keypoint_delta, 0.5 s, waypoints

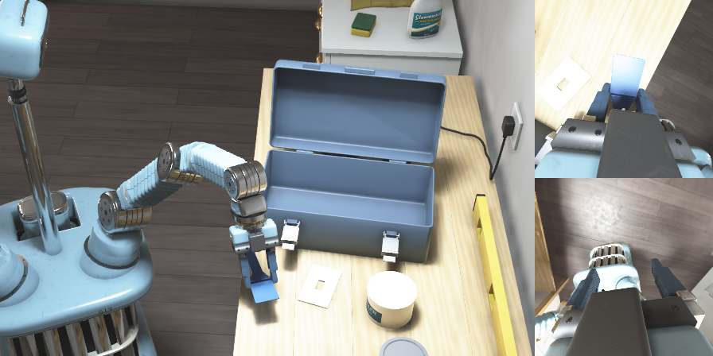R -627 1370 1174, 0 100 0, -93 0 -36, 94. L -6 1372 1213, 14 89 -44, -97 4 -24, 48. Camera 1440, 0 67 75, 100 -1 0

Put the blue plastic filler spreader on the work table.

R500500501 L512535484484503515475509500
